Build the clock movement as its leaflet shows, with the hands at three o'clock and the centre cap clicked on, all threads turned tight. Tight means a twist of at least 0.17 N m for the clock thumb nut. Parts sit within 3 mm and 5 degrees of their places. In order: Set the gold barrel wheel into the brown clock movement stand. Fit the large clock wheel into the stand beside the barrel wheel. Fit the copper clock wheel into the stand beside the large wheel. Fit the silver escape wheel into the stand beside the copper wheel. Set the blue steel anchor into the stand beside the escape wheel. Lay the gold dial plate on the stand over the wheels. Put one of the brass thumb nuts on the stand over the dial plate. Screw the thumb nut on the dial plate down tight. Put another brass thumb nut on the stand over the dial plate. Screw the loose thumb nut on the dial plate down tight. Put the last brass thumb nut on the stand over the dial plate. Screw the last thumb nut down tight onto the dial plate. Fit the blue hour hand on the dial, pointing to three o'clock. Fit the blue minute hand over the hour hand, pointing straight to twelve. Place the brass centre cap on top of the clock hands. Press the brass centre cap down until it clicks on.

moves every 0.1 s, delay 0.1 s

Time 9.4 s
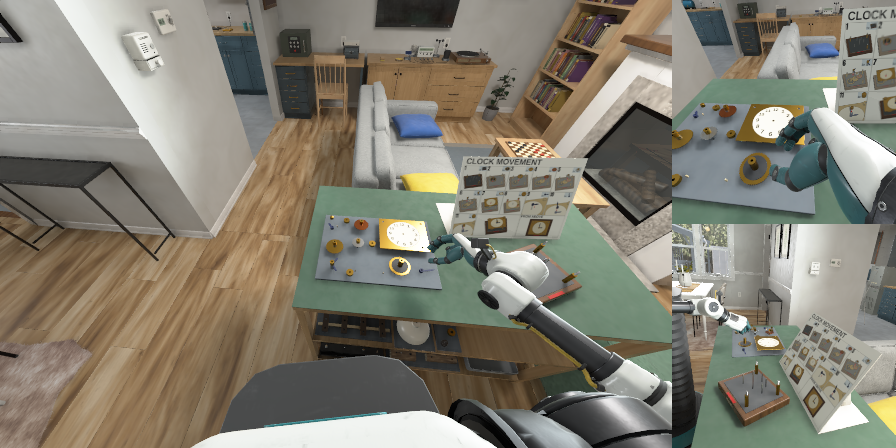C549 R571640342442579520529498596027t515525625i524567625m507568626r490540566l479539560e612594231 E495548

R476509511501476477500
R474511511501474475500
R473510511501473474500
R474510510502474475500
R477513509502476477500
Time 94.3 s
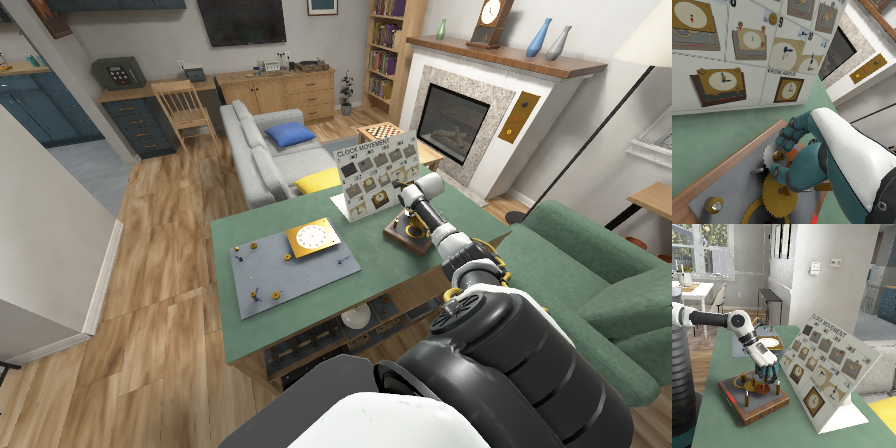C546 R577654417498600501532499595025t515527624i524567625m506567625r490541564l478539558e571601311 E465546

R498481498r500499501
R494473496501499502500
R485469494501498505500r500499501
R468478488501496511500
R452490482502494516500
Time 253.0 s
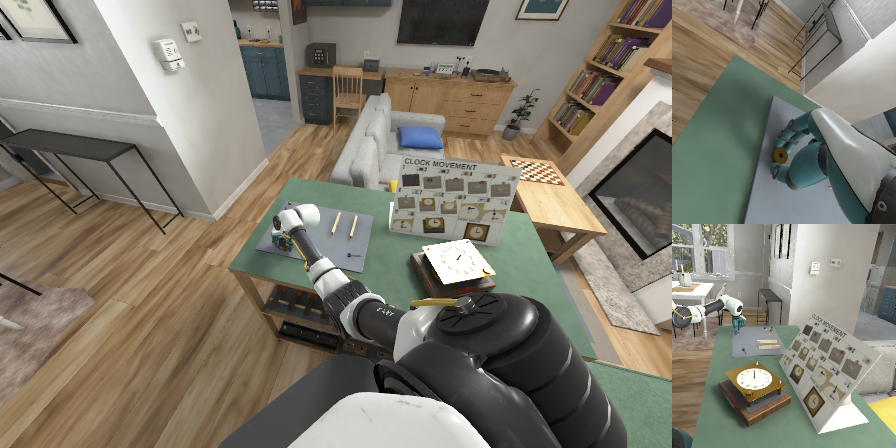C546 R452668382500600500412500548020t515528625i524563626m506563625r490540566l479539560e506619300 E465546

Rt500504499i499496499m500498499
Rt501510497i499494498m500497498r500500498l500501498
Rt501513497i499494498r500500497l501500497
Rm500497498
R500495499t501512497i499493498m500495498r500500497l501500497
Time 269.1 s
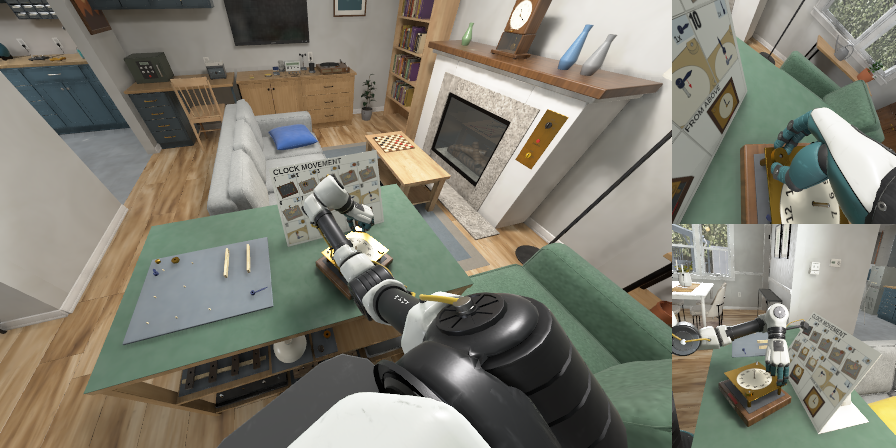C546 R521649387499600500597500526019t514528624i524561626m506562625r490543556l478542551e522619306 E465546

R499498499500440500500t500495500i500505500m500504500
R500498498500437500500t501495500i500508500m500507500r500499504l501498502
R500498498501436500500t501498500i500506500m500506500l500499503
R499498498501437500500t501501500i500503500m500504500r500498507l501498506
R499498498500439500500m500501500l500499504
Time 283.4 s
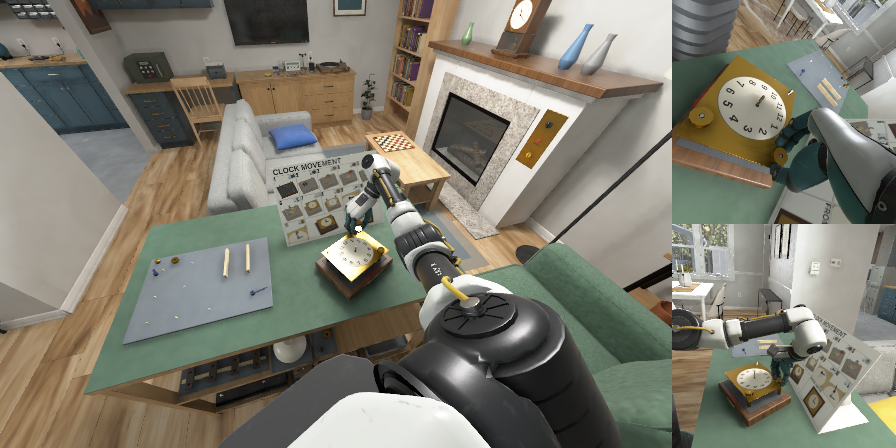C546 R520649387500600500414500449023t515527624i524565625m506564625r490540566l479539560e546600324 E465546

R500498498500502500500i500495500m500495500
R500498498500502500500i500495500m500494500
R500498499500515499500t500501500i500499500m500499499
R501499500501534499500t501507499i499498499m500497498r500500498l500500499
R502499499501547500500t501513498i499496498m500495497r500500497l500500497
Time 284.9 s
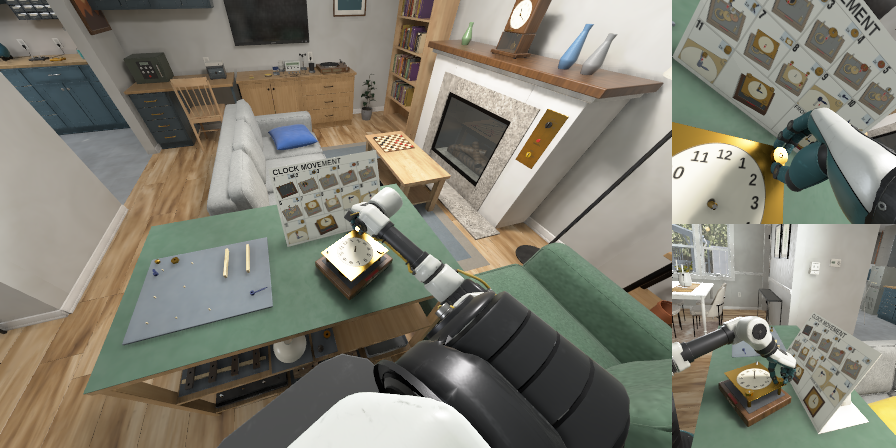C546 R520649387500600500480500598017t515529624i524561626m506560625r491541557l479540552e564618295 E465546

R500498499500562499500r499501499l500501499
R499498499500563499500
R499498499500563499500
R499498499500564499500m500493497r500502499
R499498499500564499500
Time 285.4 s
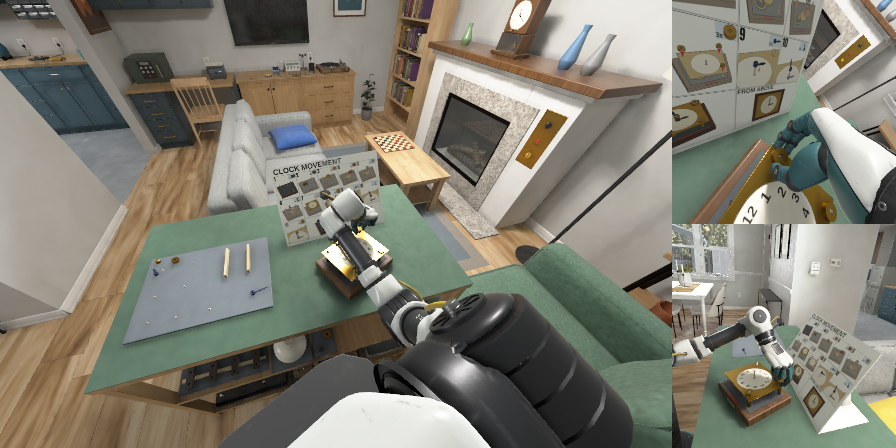C546 R521650388499600500577501563017t515528624i524560625m506560625r490542556l478541551e531624300 E465546

R499497499500560499500
R499497499500539499500
hold
hold
R499497499500501500500t504513497
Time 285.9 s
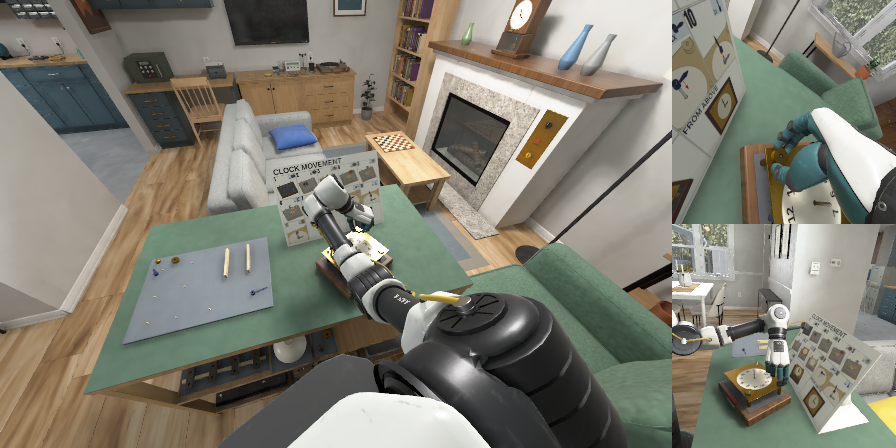C546 R521650387500600500599500512017t514528624i524560625m507560625r490543556l478541551e520617308 E465546

hold
hold
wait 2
R499497499500499500500t502506499i499497499m500496499
R499498499500494500500t500499500i500501500m500501500
R499498500500474500500t500497500i500502500m500502500
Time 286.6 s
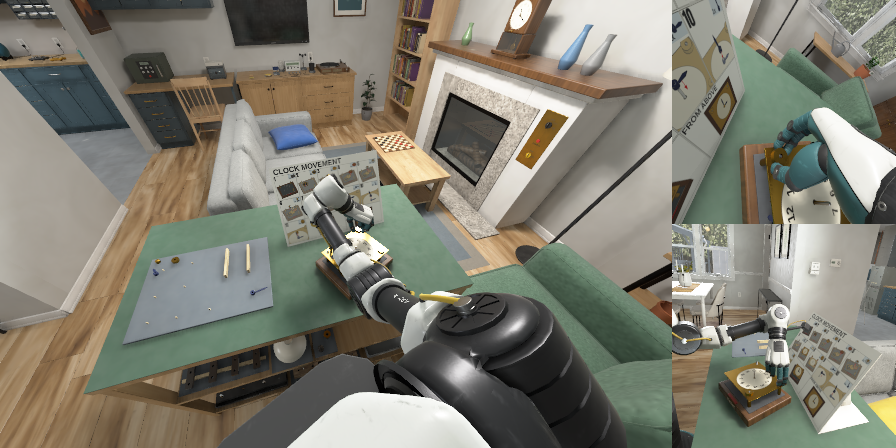C546 R521649387500600500599500513018t515528624i524561626m507560626r490543556l478541551e520617308 E465546

R499498500500452500500t500496500i500504500m500504500
R500498499501440500500t500494500i500508500m500508499r500498502l500499502
R500498498501436500500t500497500i500507500m500508499r500499504l500499503
R500498498500437500500t500501500i500504500m500505499r500497504l501497504
R499498498500437500500m500501500r500499506l501499505
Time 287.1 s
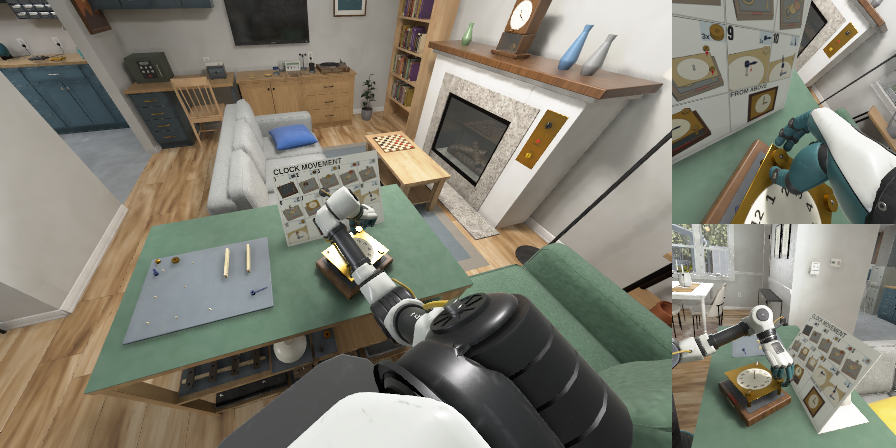C546 R521649388501600500553500585032t515522624i524569626m507570625r490542559l478540553e542625295 E465546

R499498498500439501500r500499503
R499499498500441501500r500500502l500500503
R499498498500446501500r500500502
R498498499499450501500l500500502
R499498499499452501500r500500502
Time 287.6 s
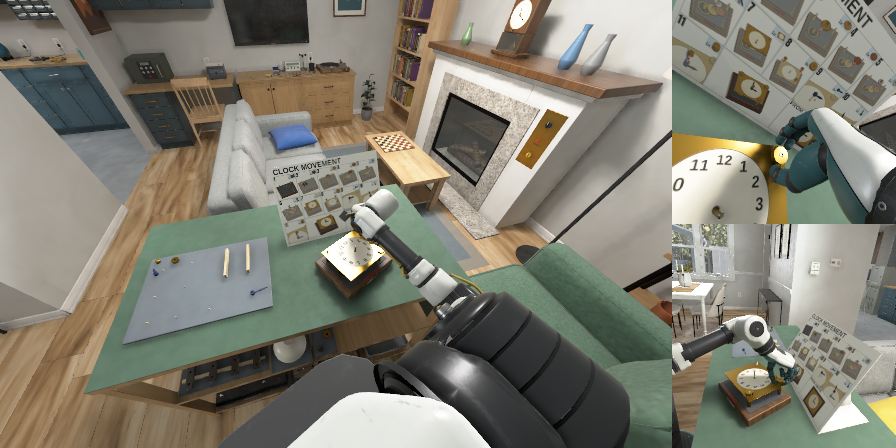C546 R520649387501600500463500593030t515525624i524569626m507570625r490540563l479539558e568616296 E465546

R499498499499454501500r500500502
R500498500500455501500
R500498500499455501500
R500498499499454501500
R499498499499452501500
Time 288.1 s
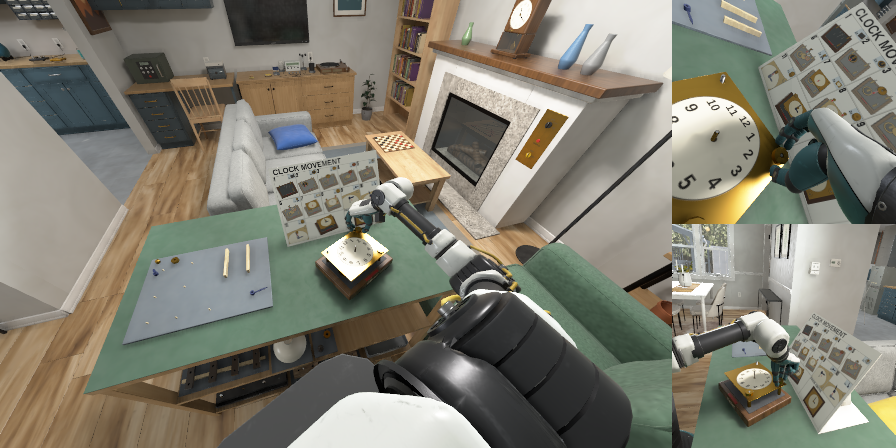C546 R520649387501600500404501529030t515525624i524569626m507570625r490540566l479539559e570604309 E465546

R499499499500450500500
R499498499500449500500
R498497497499455500500
R498497497499473500500
hold
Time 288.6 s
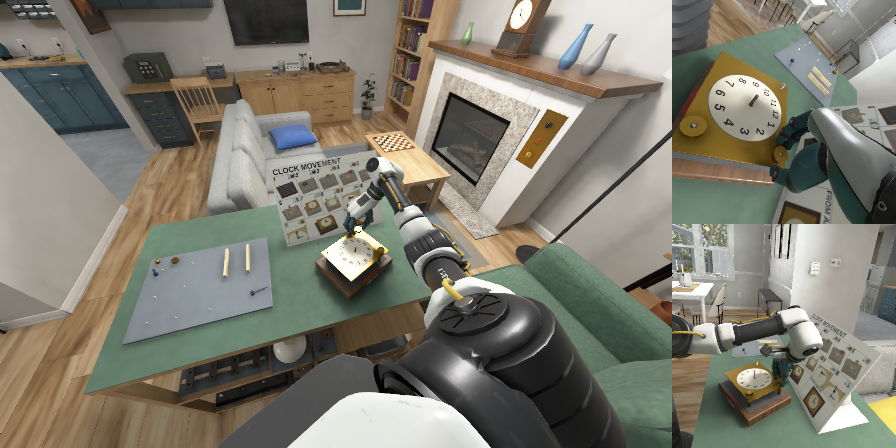C546 R520649387499600501411500455030t515525624i524569626m507570625r490540566l479539559e549601322 E465546

hold
hold
hold
R499498498500500499500
Rt500504500i499494500m500495500
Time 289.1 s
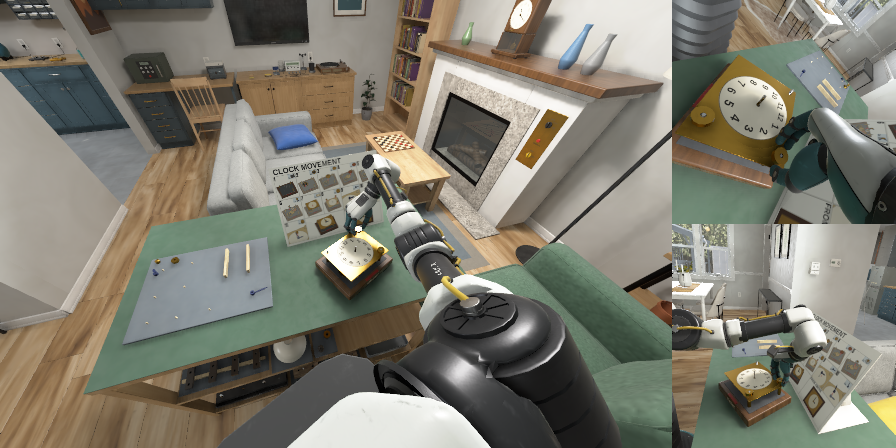C546 R520649387500600500415500448030t515525624i524569626m507570625r490540566l479539559e545599324 E465546

R499498498500501500500
R500498498500502500500t500504500i500494500m500495500
R500498498500503500500t500499500i500494500m500495500
R500498498500503500500i500494500m500495500
R500498498500503500500i500499500m500495500
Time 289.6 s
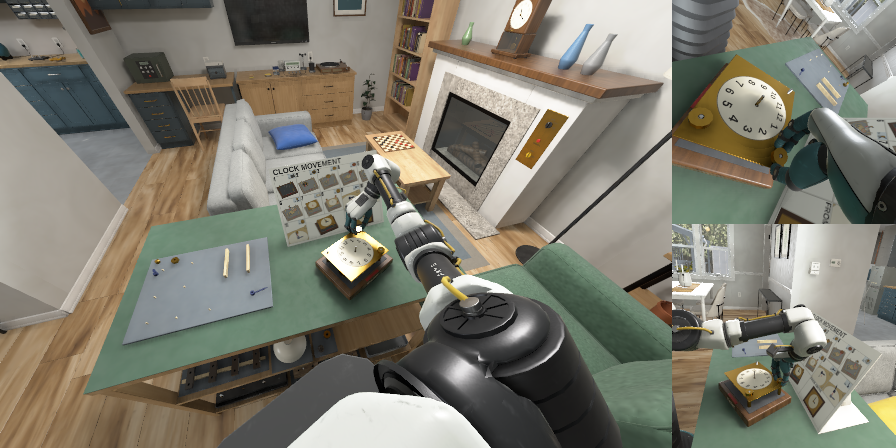C546 R520649387500600500413500450021t514526624i524562626m507563625r490540566l479539559e547600323 E465546

R500498499500510500500t501501500i500497499m500499500
R501499499501528499500t501507499i499495499m499498499r500500499
R502499499501543499500t501512498i499492498m499496498r500500497l500500498
R501498498500548501500t502515496i498490497m499493497l501500497
R500498499500549501500r500500497
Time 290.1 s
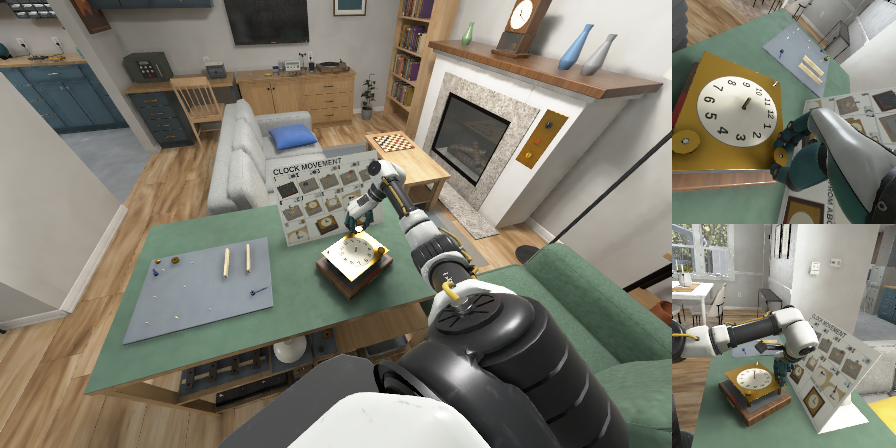C546 R521649387501600500400501490018t514528624i524561626m506561626r490540564l479539558e564604314 E465546

R500498499500548501500r500500497l501501497
R500498499501546500500t503511497m500492496r500500497
R500498499501545500500r500500497l500500498
R500498499501545500500r500500497l500500498
R500498499501547500500
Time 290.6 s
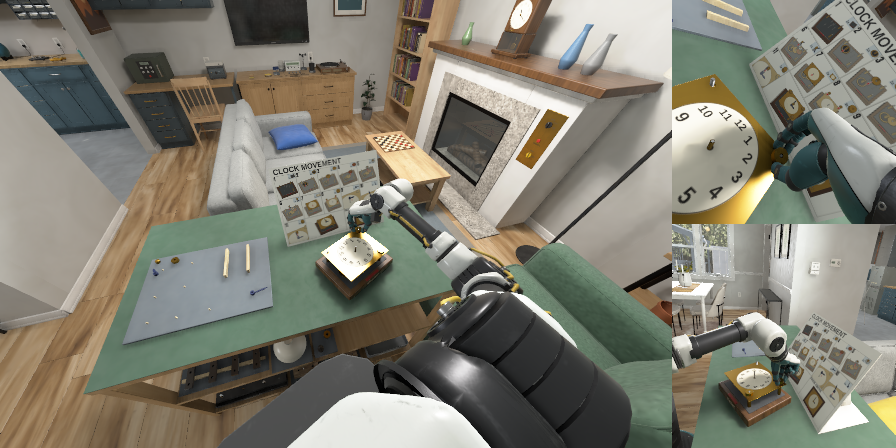C546 R520650387500600499424501566017t514529624i524560626m506561625r490540560l479540554e575608301 E465546

R500498499501549500500t502512497m500493497r500501498l500501498
R500498499501552499500
R500498499500557499500
R500498499500561499500r499501499l500501499
R500498499500562499500
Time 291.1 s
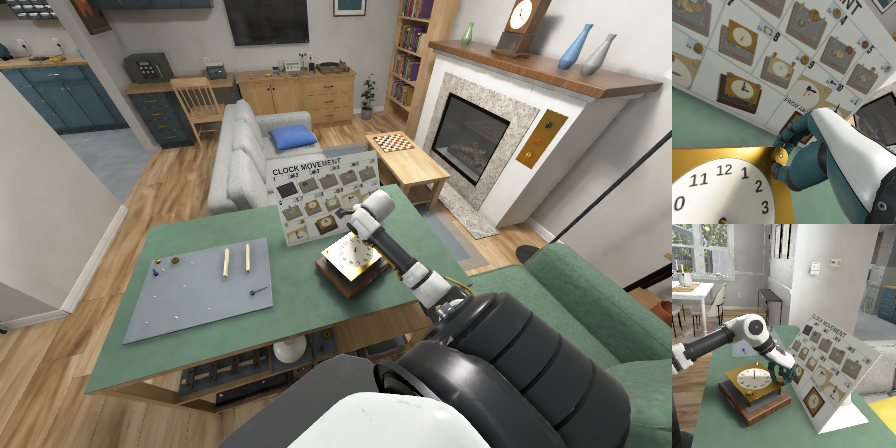C546 R520650388499600499495500600017t514529624i524560626m507561625r491541558l479541552e559621294 E465546

R500498498500564499500
R500498498500564499500m499494498r500501499
R500498498500564498500
R500498498499563498500
R499497498499545498500
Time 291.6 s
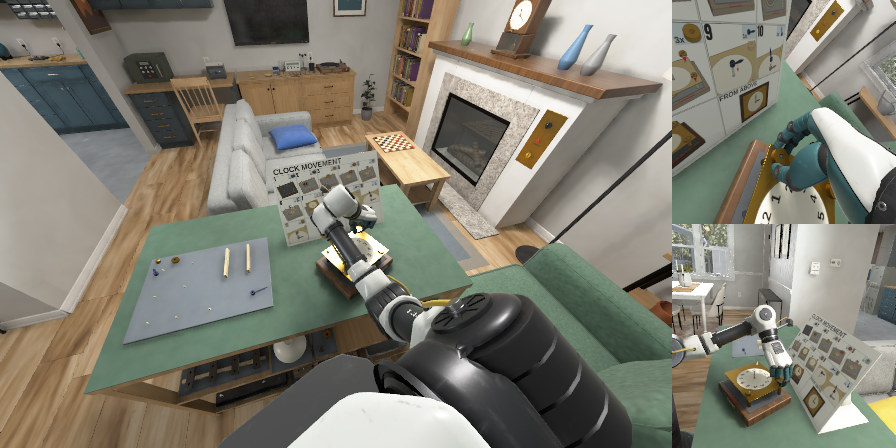C546 R521650388499600500587501550017t514528624i524559626m506560625r490542556l478542552e527622302 E465546

R499497498500521499500
hold
Rt503510498i498493498m500495498r500501499l500500499
R500497498500500500500t503508498m500496498
Ri499494497m500497498
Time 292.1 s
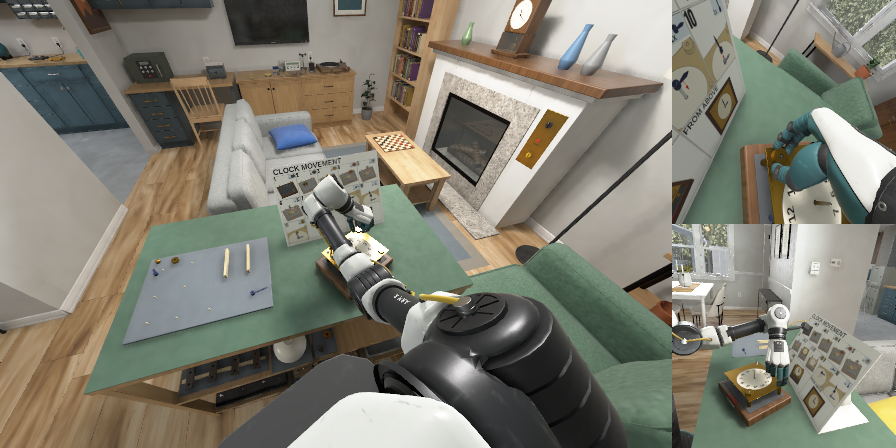C546 R521650387500600500599500512017t514528624i524560626m506561625r490543556l478542551e519617308 E465546

Rt501504499i500497499m500498499
R499498499500498500500t499500500i501500500m500501500r500499501l500500501
R499498499500481500500t499498500i500502500m500502500
R499498499500457500500t500496500i499504500m500504500
R500498499500441500500t500494500i499509499m500507500r500499502l500500501
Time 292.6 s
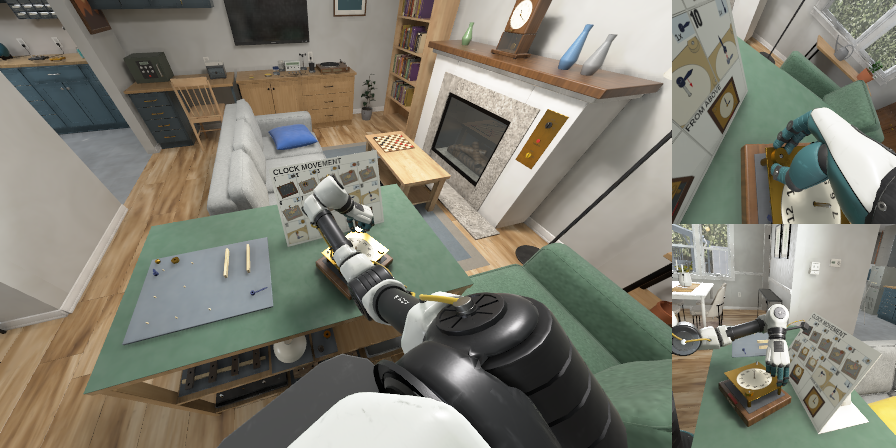C546 R521650387500600500598500521020t514527624i525562626m506563626r490542556l478542551e521618307 E465546

R500498499500437500500t501497500m500507500r500497503l501498505
R500498499500437500500t501500500i500505500m500504500r500499506l501499503
R500498499500436501500t501502500i500501500r500499504l501497504
R499498498500438501500i500499500r500500503l501498503
R498498498500441501500r500500502
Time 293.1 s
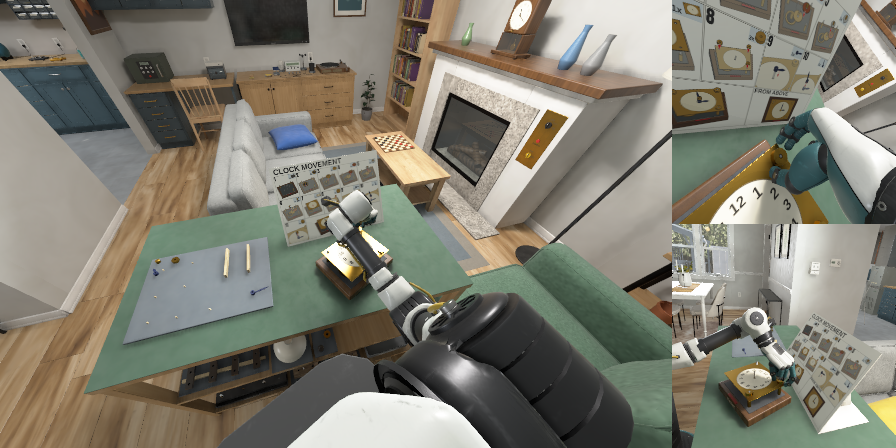C546 R521649388501600499518501598031t515524624i524570625m506570625r490540562l479539556e554623295 E465546

R498499498500444501500r500500502
R498498499500449501500r500500502l500500501
R499498499500452502500r500500502
R499498499499454502500l500501501
R500498500499455501500
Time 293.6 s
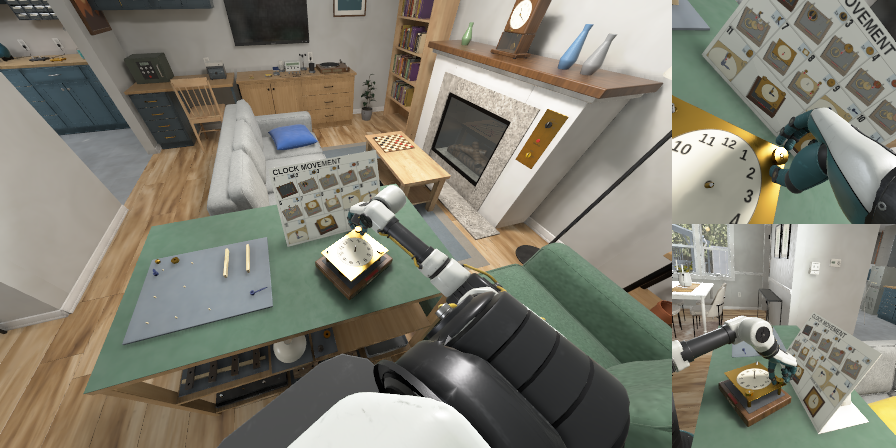C546 R520650387501600500432501573030t515524624i524569625m506569625r490540565l479538558e575607301 E465546

R499498500500455501500r500500501l500501501
R499498500500453501500
R500498499499453500500
R499498499499451500500
R499498499499449500500
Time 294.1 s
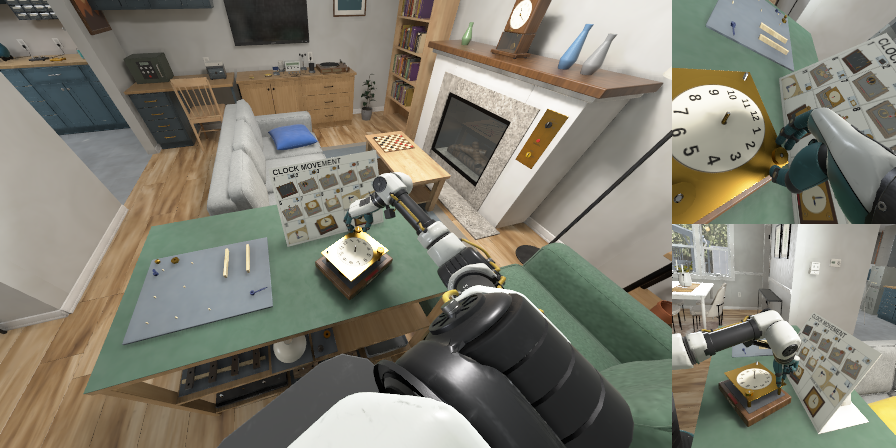C546 R520650387501600500400501510030t515524624i524569625m506569625r490540566l479539559e567604311 E465546

R498498498499451500500
R498497497499467500500
hold
R501497497500497499500
hold
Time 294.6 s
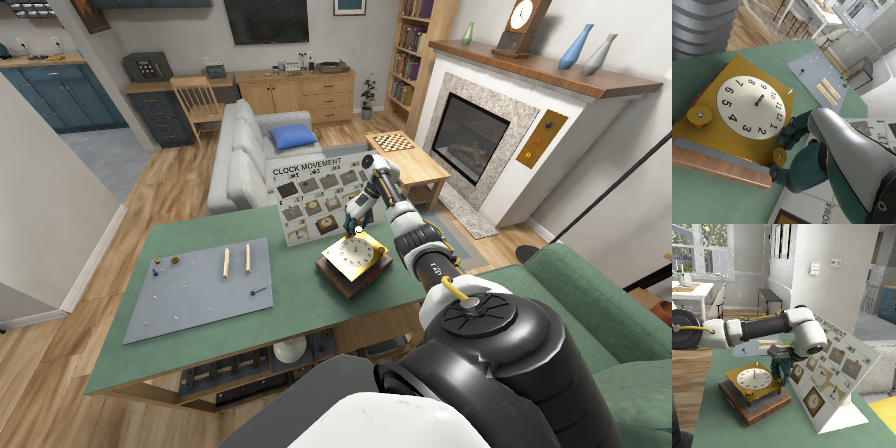C546 R520650387500600500415500448030t515524624i524569625m506569625r490540566l479539559e546599324 E465546

hold
hold
R499498498500502500500t500505500i500495500m501495500
hold
R501498498500503500500i500495500m500495500
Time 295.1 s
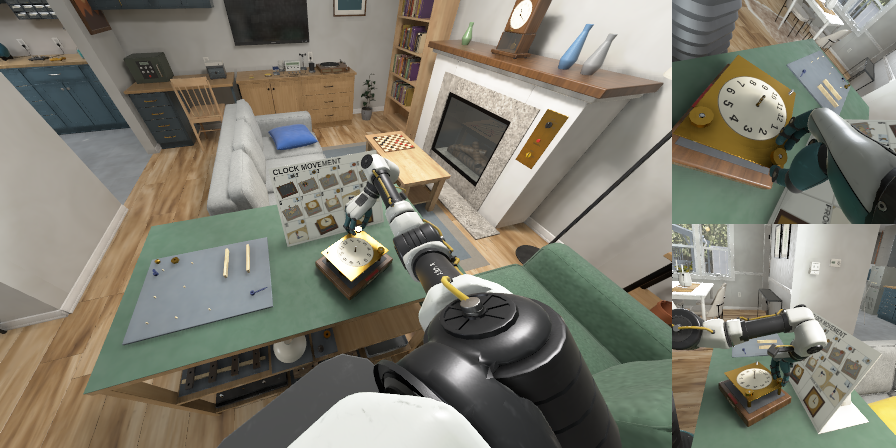C546 R520649387500600500414500448026t515526624i524567625m506567625r490540566l479539559e546600324 E465546

R500499498500503500500t500499500i500495500m500495500
Ri500495500m500495500
R499498498500505500500i500495500m500495500
R500498499501522499500t501502500i500499500m500499500
R501498500501541499500t501509498i499498499m500498498r500501499l500500499
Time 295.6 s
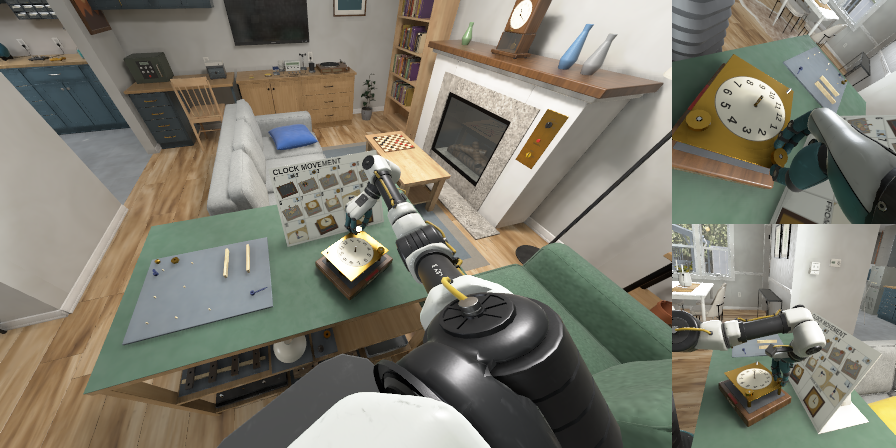C546 R520649387500600500411500455021t514525625i524560626m506561626r490540566l479539559e551602321 E465546

R502498499500549500500t502514497i498495498m500496497r500500497l501500497
R501498498500550501500t502515496i498492497m499493497
R500498498501549501500t502512497m499492497r500500497
R499498498501548501500t502512497i499490497m499491497r500500497l501500498
R499498499501546501500l500500498
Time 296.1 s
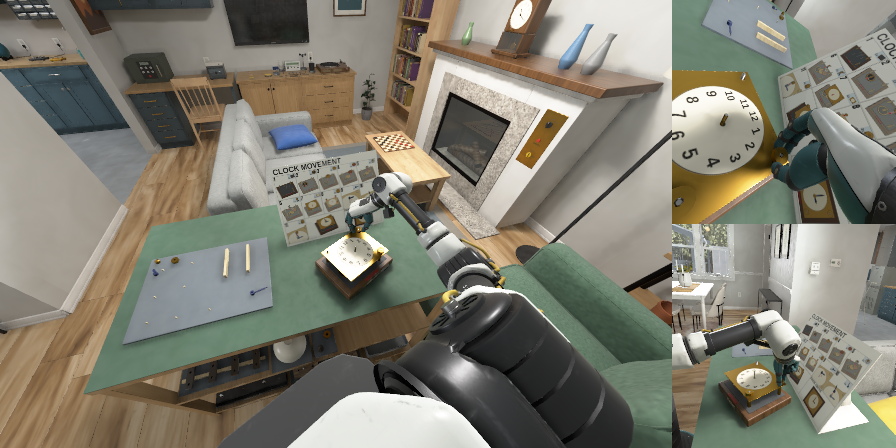C546 R520650387501600500407501536017t514529624i524561625m506562625r491540563l479539557e573605305 E465546

R499498499501546500500r500500497l500500498
R500498499501547500500r499500497l500500498
R500498499501547500500
R500498499500551500500r500501497l500501498
R500498499500556499500
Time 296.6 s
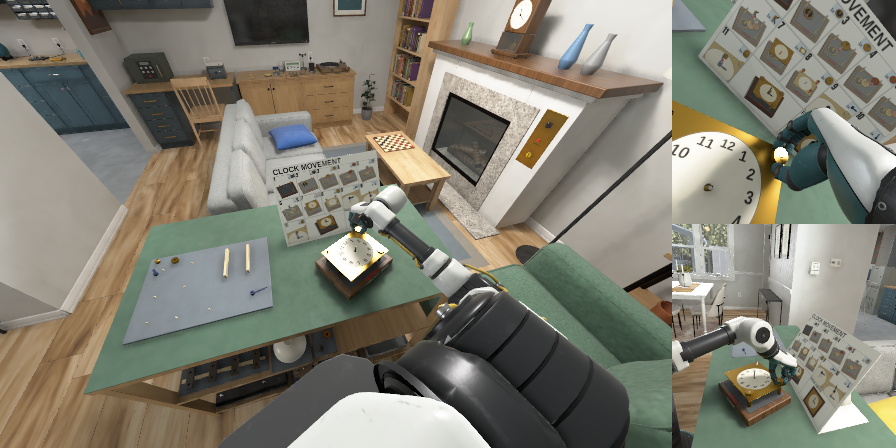C546 R520650387500600500462500593017t513529624i525560625m506561625r490540559l479539553e567617295 E465546

R500498499500560499500
R500498499500563499500t503513497i498492497m500493497r499501499l500501499
R500498499500564499500
R500498499500564498500
R500498498500564498500t503514496r500502499l500501499
